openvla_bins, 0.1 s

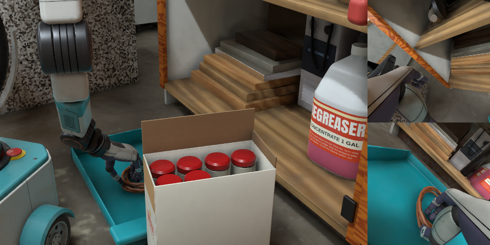R -159 150 1295, 9 88 47, 85 -32 43, 24, tips 15 30 121, 21 71 123, 4 66 123, -12 68 119, -27 73 108. L -154 -404 1400, 1 90 44, -32 42 -85, 93, tips 15 10 122, 21 -103 119, 4 -105 123, -13 -106 119, -28 -102 98. Camera 737, -1 -90 -44

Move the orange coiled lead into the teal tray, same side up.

128 128 128 128 128 128 68 128 127 128 128 129 128 128 129 128 128 129 128 129 129 128 128 128 128 128 128 128 255 128 128 128 128 128 128 128 128 128 128 128 128 128 128 128
